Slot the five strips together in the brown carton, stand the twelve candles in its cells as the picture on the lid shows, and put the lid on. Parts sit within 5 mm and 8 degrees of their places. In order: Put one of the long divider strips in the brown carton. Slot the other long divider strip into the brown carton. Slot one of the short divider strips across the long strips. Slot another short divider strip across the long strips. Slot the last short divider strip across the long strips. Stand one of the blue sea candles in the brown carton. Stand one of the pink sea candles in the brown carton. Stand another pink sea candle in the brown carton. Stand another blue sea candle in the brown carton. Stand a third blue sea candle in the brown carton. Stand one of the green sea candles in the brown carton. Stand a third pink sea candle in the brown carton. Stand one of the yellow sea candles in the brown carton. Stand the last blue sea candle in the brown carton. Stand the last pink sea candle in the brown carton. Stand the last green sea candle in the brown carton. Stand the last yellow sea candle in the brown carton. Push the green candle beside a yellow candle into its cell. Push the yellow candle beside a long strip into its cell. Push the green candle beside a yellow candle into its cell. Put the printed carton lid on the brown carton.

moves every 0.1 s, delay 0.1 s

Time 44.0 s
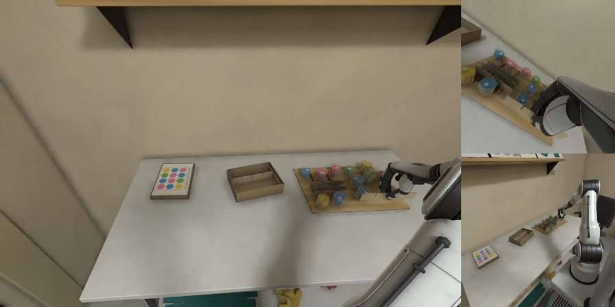C538 R653651386500600506497494600000t521556676i534576678m509575677r486557589l470557579e581554291

R455487509r500501496l500501497
R450490510r500501496l500500497
R448493511499499500500m499496498r499501496l500501497
R448494511
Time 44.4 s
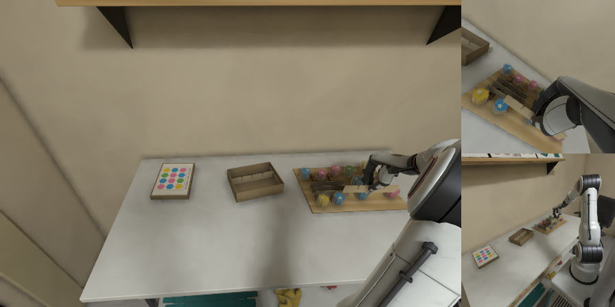C538 R632647390500600505497495600000t522556676i534576678m509575678r486558584l470557575e569547287

R448495511500499500500r499501497l500501497
R448496511
R447496511
R447497511r500502498l500501499
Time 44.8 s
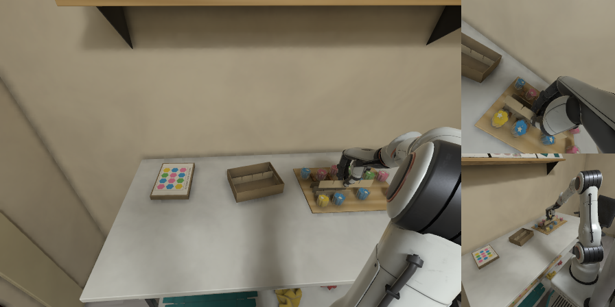C538 R609645396501600505496495600000t521556676i534576678m509575678r486558581l469558573e558543283

R447497511500499500500
R448498511
R447498511
R448499510501499501500
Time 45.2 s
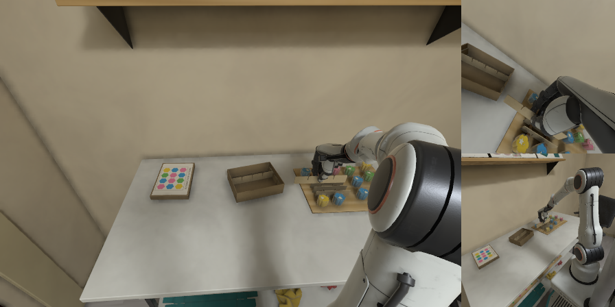C538 R586645401501600505496495600000t521556676i534576678m509575678r486560579l469559572e550540280

R448499510
R448499511500499501500
R447500511
R448501511
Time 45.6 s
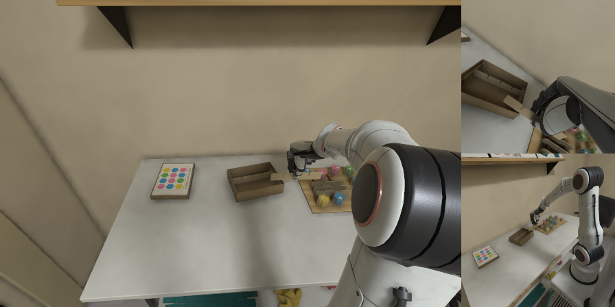C538 R563645406501600504494496600000t521556676i534576678m509575678r486560579l469559572e545540279

R448502511501499501500
R447502511
R449503510
R454505509
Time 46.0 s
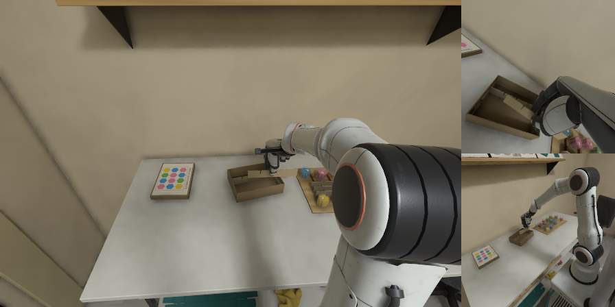C538 R540646411501600505494495600000t521556676i534576678m509575678r486560579l469559572e542540282

R466508507
R480509504
R492506501
hold
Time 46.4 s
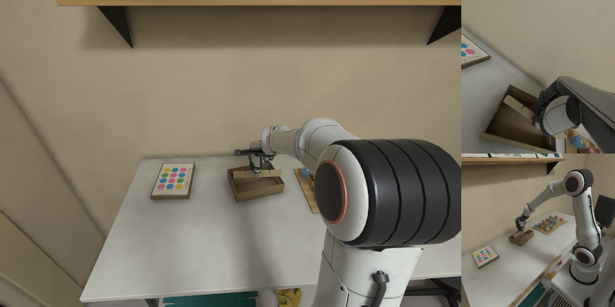C538 R530650413501600505494495600000t521556676i534576678m509575678r486560579l469559572e540541285

hold
R501499499500499500500
R501499499
hold
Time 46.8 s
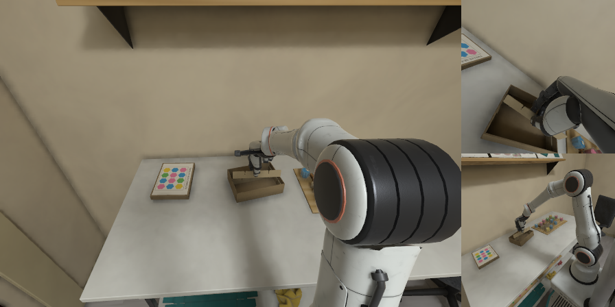C538 R530650413501600505493495600000t521556676i534576678m509575678r486560579l469559572e540541285

hold
R500503498503497501500
R502507497505496501500
R504506497504498500500t500509498i499496499r500501500
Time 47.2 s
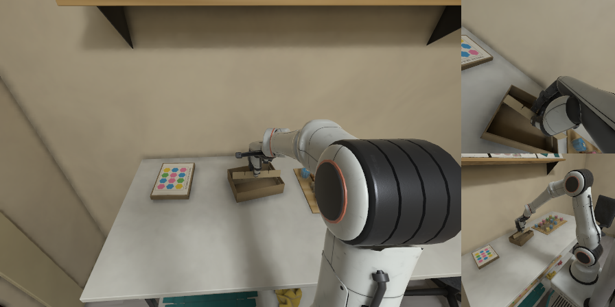C538 R530651413500600507490493599000t521556676i534576678m509575678r486560579l469559572e540541285

R502504498502499500500
R500505499
R500507499
R501507498500496500500
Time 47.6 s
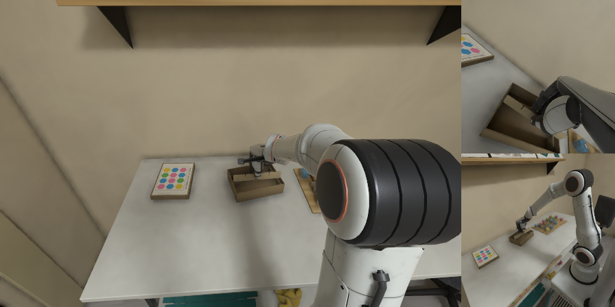C538 R531655413500599510489490599000t521557676i534576678m509575678r486561580l469559572e540541285

R501506498500492500500
R502506498499491501500
R502507497499492503500
R502505498500494504500
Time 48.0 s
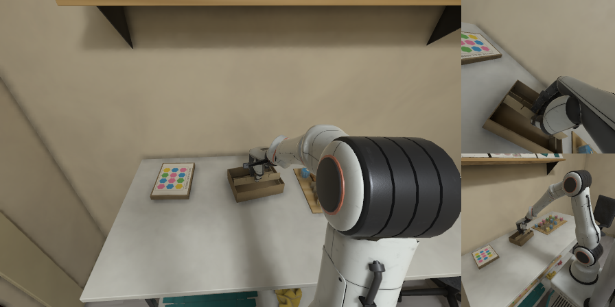C538 R531658412497600509477491597000t521557676i534576678m509575678r486561580l469559572e541542288

R502503499500497504500
R501501500500498502500
R501501501500498501500
R500500502500498501500
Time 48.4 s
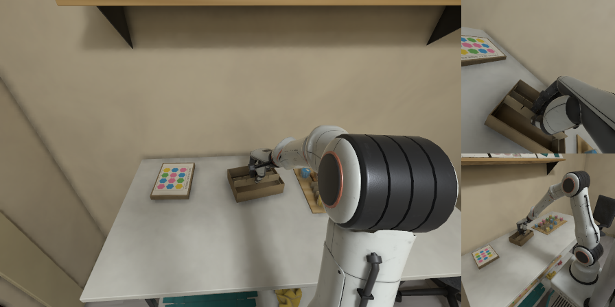C538 R531659413494599509473490596000t521557676i534576678m509575678r486561580l469559572e543543290

R500500501500497501500
R500500500
R500501498500501500500
R500501497500503500500
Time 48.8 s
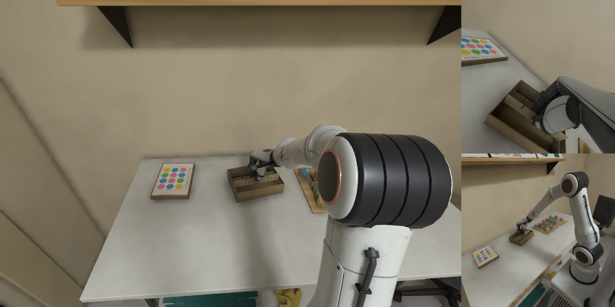C538 R531660413493599508471490595000t521557676i534576678m509575678r486561580l469559572e543543291

R500500498
R501499499500500500500
hold
hold
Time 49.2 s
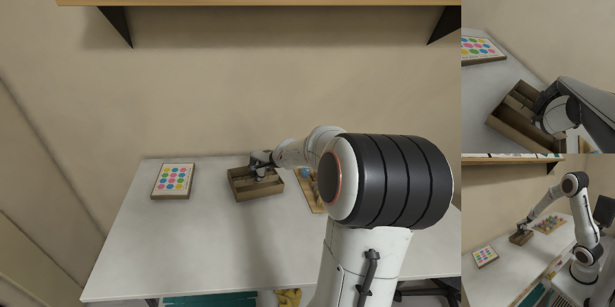C538 R531660413493599508472490596000t521557676i534576678m509575678r486561580l469559572e543543291

R500500500
R500500500499500500500
R500500500498500500500
R500500500499500499500
R499501499
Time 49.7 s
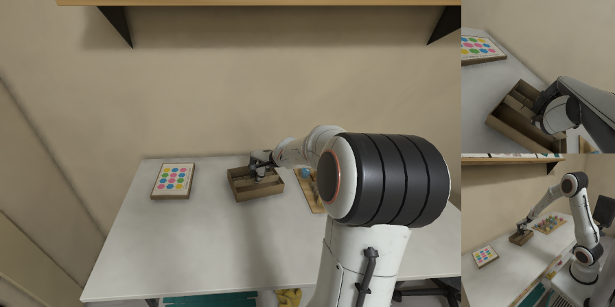C538 R531660413493600506472492596000t521557676i534576678m509575678r486561580l469559572e543544292

R500500497501498500500
R501500497
R501500497500498499500
R500500498500499499500
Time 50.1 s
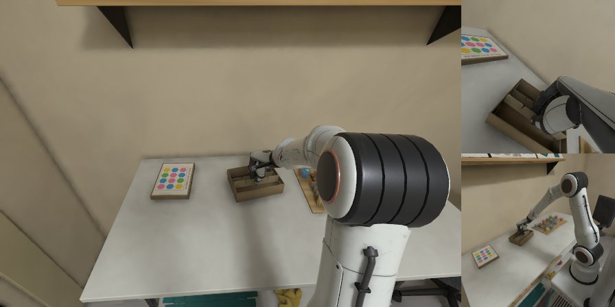C538 R531661413493600507471491595000t521557676i534576678m509575678r486561580l469559572e543544292

R499500500501501499500
R499500501
R500499500500501499500
hold
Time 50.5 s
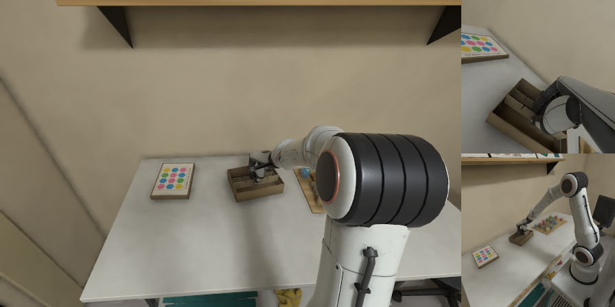C538 R531661413495600508471491595000t521557676i534576678m509575678r486561580l469559572e542544292

hold
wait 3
R501500499
hold
R501500499
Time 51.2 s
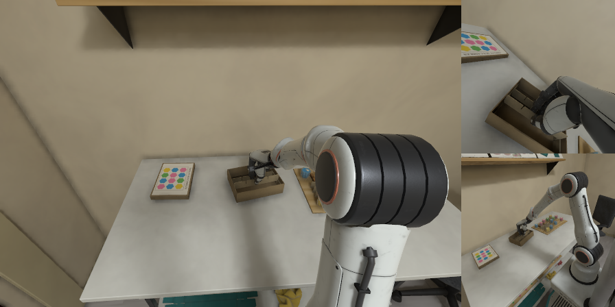C538 R531661413496600507471492595000t521557676i534576678m509575678r486561580l469559572e542544292

hold
hold
R500502499
R499505499499500499500
R499509499
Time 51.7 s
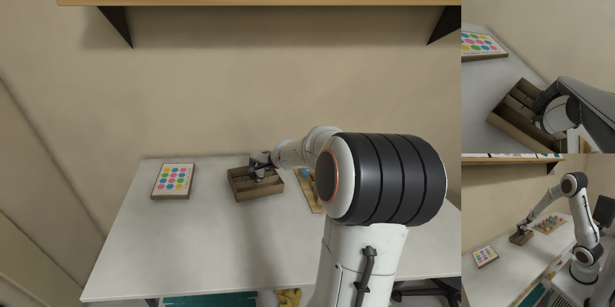C538 R531663413496600507471493595000t521557676i534576678m509575678r486561580l469559572e542544292

R500511500t500509497i499495498m500497499
R501509499
R501505499
R500502499
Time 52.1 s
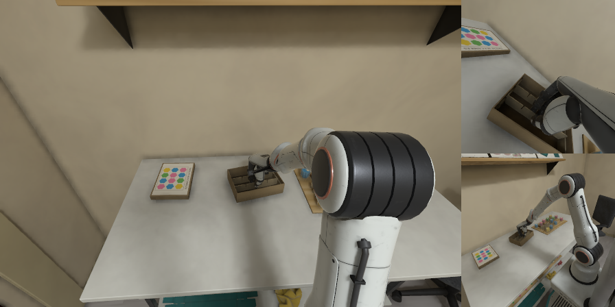C538 R531667413497600506471493595000t521557676i534576678m509576678r486561580l469559572e542545295

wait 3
Rt500504498i499498499m500498499
R500500499t500499500i500499500m500499500
Ri500501500m500501500
R500498499t500499500i500502500m500502500
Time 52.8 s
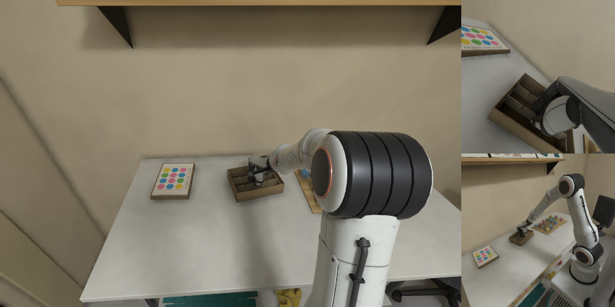C538 R531667413497600506471493595000t521555677i534576678m509576678r486561580l469559572e542545295

R501488499t500498500i500503500m500503500
R501478499t500497500i500503500m500503500
R505473499500501500500t500495500i500505500m500506500r500499502l501498504
R512474500500502500500t500497500r500497509l500498504
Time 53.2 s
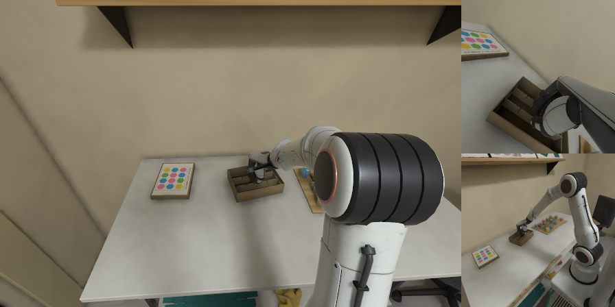C538 R532660413497600507472493596007t521552676i534580678m509580678r486560580l469559573e542543291

R528479500500503500500t500498500r500499507l501497508
R542486500500503500500r500499504l500499505
R550491501499503500500r500500503l500500504
R552493501499504499500l500500502
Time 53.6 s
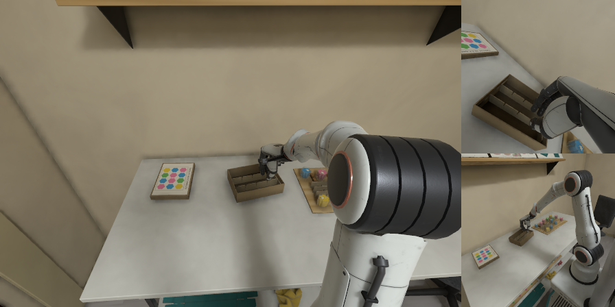C538 R548653413497600507476493597012t521550676i534583678m509583678r486558588l469557580e546543289

R554495500500504499500r500500503l501500502
R554496500500504499500r500500503l501500502
R554497501499504499500l501500502
R553498501499504499500r500500503
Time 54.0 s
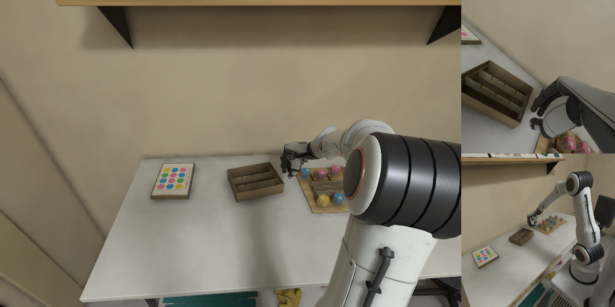C538 R572651414497600506482493598012t521550676i534583678m509583678r486558592l469556583e552544291

R552498500500505499500r500499502l500499501
R553499500500505499500l500499501
R553500501500504499500
R552501500500504499500
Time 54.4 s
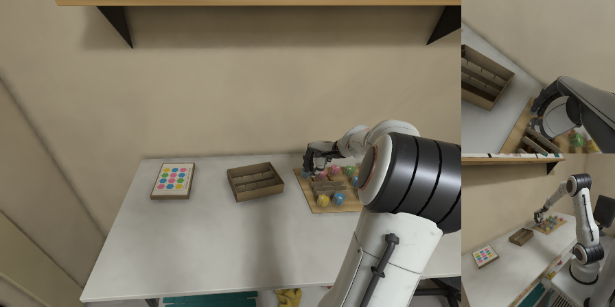C538 R595651414498600506488494599012t521550676i534583678m509583678r486557594l469555584e560548295

R552502500500504498500
R551503500500504498500
R547506501500504499500
R541509500501503499500
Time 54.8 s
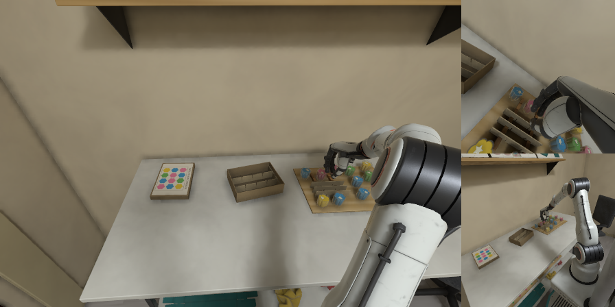C538 R618653415499600505494495600012t521550676i534583678m509583678r486557594l469555584e569553300

R524513500501502499500
R509513499
R501508500
R499502499
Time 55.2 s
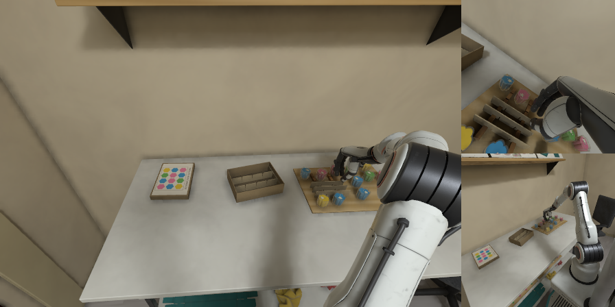C538 R625659415499600506495494600012t521550676i534583678m509583678r486557594l469555584e573556302

hold
hold
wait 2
R498499499
R498498499
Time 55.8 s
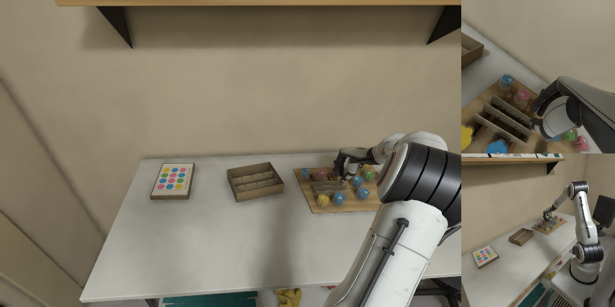C538 R625659415500600506496494600012t521550676i534583678m509583678r486557594l469555584e573556303

R498498499
hold
hold
hold
R500504500
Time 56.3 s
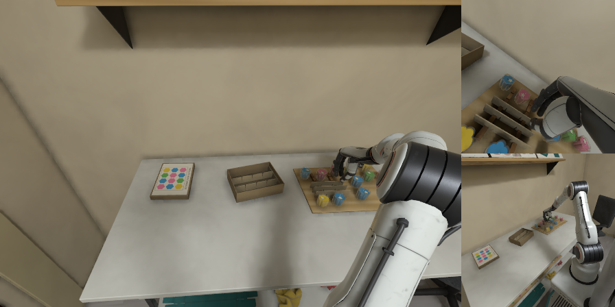C538 R624659415500600506496494600012t521550676i534583678m509583678r486557594l469555584e573556302

R500510501499499500500
R500513500
R499511499
R499508499
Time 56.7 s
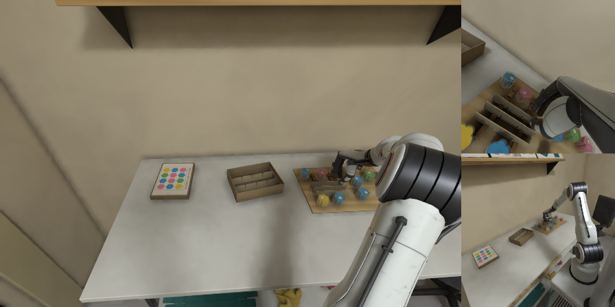C538 R624663415500600505495495600012t521550676i534583678m509583678r486557594l469555584e574558304

R499505499
hold
hold
R500498499
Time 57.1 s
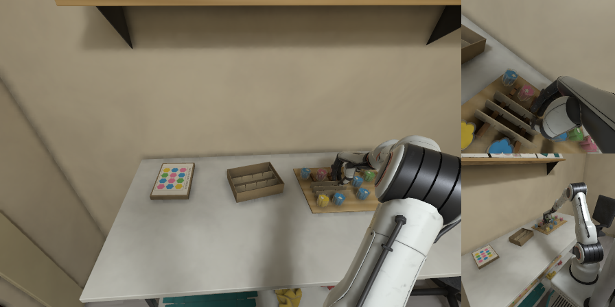C538 R624665415500600505495495600012t521550676i534583678m509583678r486557594l469555584e574559305

hold
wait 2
R499500499t500505500i500495500m500494500
hold
R499500498i500495500m500494500
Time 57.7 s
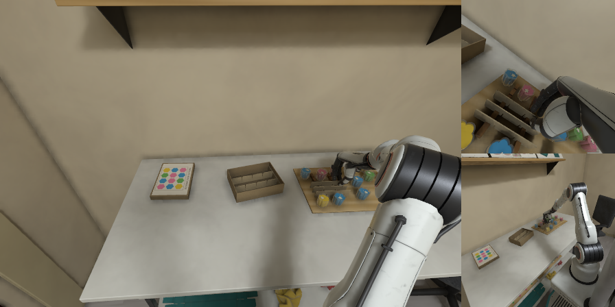C538 R624666415500600505495495600005t521553677i534579678m509579678r486557594l469555584e575559305

R500499497i500494500m500494500
R500499497i500499500m500499500
R499497498t501505499i499498499m499497499r500500499l501500499
R499488499t501509497i499498498m499497497r500500496l501501496
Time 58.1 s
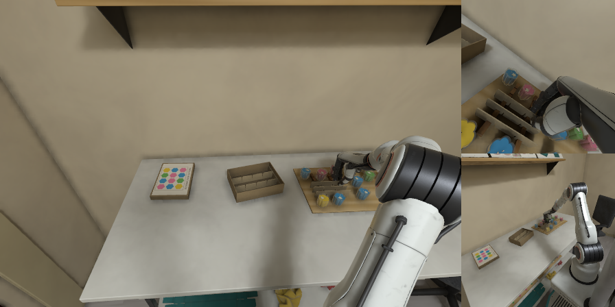C538 R624666414500600505495495600000t521555677i534576678m509576678r486557593l470555584e574558304

R499477499501501500500t501510497i499496498m499496497
R499468499501503500500r500500496l501501496
R496464499500505500500m500495498r500500496l501501497
R483469499500509500500i499496499r500500496l501501497
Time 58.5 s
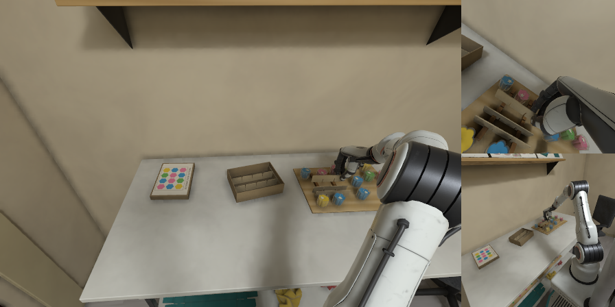C538 R624654414500600506499494600000t521557676i534576677m509576677r486557588l470557579e571554301

R470478498500513500500r499501496l500501497
R464486497499514499500r499501496l500501497
R462490498499515499500
R465494498500514499500r500501496l500501497
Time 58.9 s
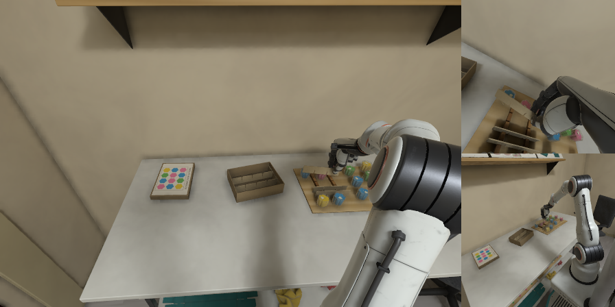C538 R610647414501600505521494598000t521556676i534576678m509575678r486558583l470558575e559547293

R469496498500512500500
R472496498499511500500
R473497498499511500500r500502498l500501499
R472497498500511500500
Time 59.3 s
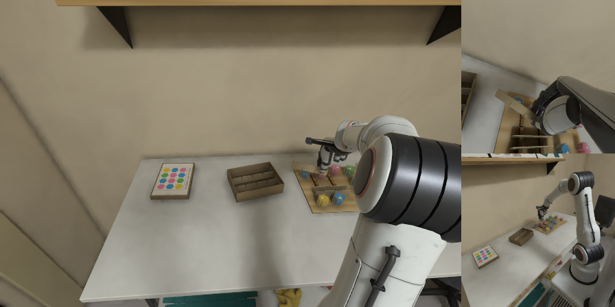C538 R599645413502600505536494593000t521556676i534576678m509575678r486559581l469559573e553544290

R472498498500512500500
R471498498499513500500
R468499498499514500500
R465499499500514499500
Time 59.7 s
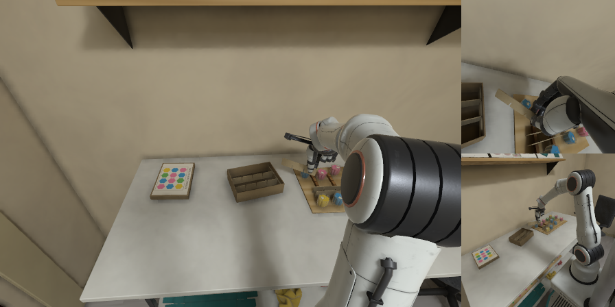C538 R584645413503600504556494583000t521556676i534576678m509575678r486560580l469560573e546542287

R462500498499516499500
R460501498499517500500
R458502498499517500500
R457503497499518500500
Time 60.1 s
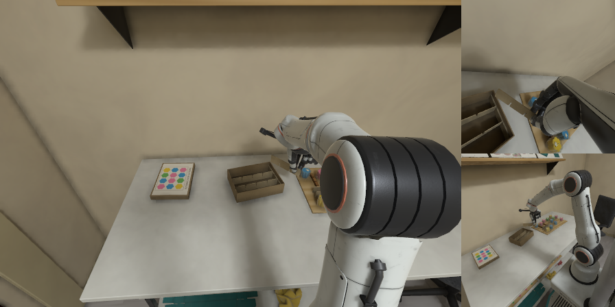C538 R567645412506600504575493566000t521556676i534576678m509575678r486560580l469560573e540542289

R456506497499517500500
R459509498499515501500
R471511498499511501500
R485512498498506501500
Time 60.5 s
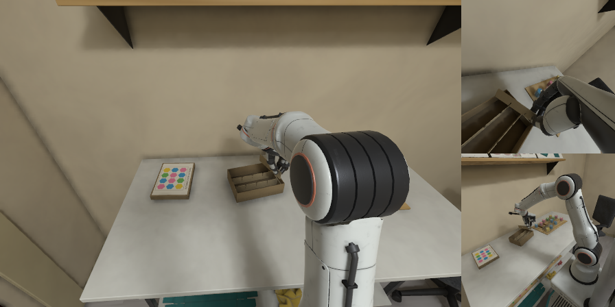C538 R551648412507600503587492548000t521556676i534576678m509575678r486560580l469560573e534545295

R494508498498503501500
hold
Rt500508497m499496498r499501499
hold
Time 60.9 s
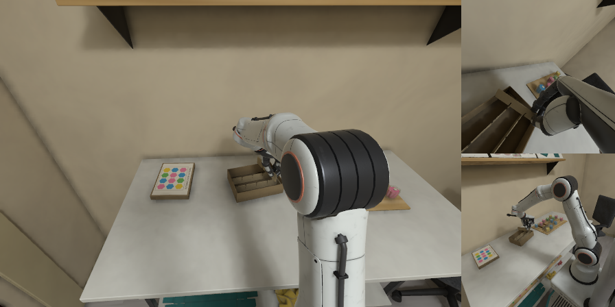C538 R549650411506600501589494546000t521556676i534576678m509575678r486560579l469560573e533546297

hold
hold
R502499499
hold
hold
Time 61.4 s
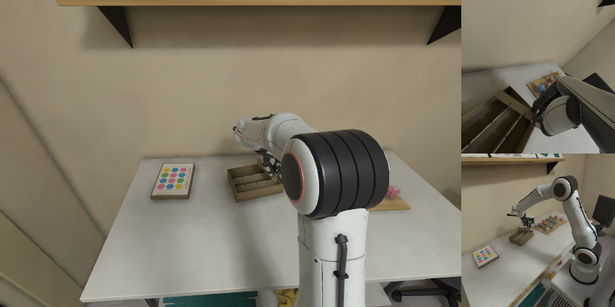C538 R549650411506600501589494546000t521556676i533576678m508575677r485561579l469560572e534546297

R500503498502499498500
R499506498504498496500
R498505498503498497500
R500503498
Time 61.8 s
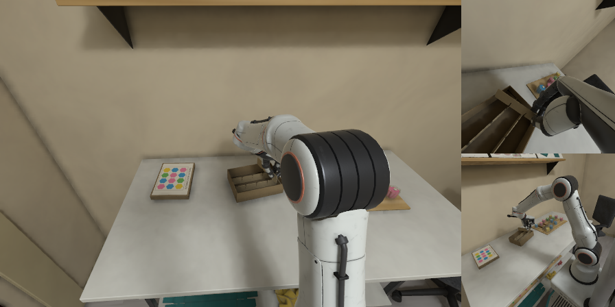C538 R549652411510599504588489547000t521556676i533576678m508575677r485561579l469560572e533546297

R501505499
R500508499500501500500
R498507498500506500500
R496505497500511500500
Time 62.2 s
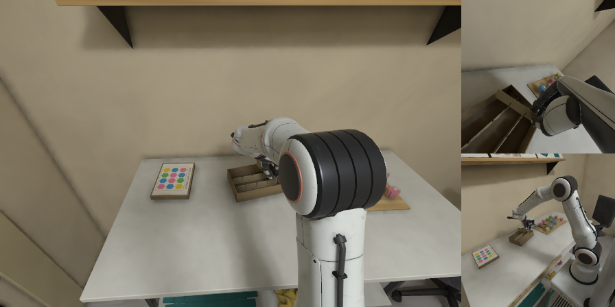C538 R549655411510599505588489546000t521556676i533576678m508575677r485561579l469560572e532547299

R495505497500513500500
R495504498500513500500
R497502498500508500500
R499500499t499509498m500497499
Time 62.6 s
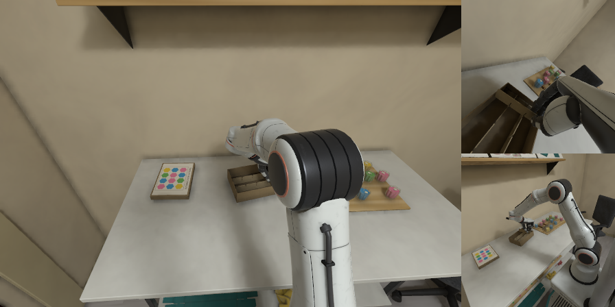C538 R547657410511599503595489529000t521556676i533576678m508575677r485561579l469560572e530550304

R500499499499500500500
hold
hold
R501499499
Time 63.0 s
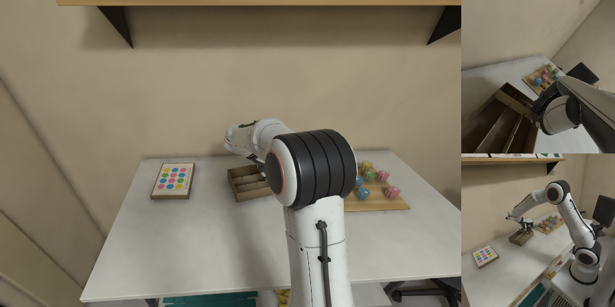C538 R547657410511599502595489528000t520557676i533576678m509576678r485561579l469560572e530551304

R501501499
R501504499501501500500
R501505499
R501505499
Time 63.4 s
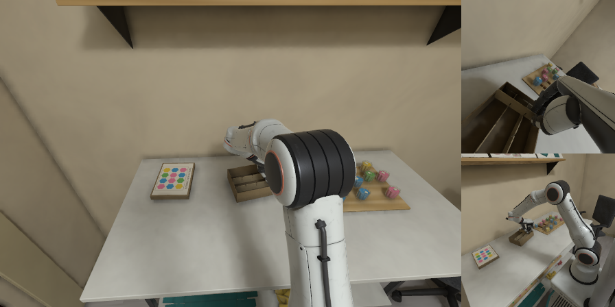C538 R547659410511599503596489527000t520557676i533576678m509576678r485561579l469560572e529551305

R500505499
R500505499
R500505499
R501505499
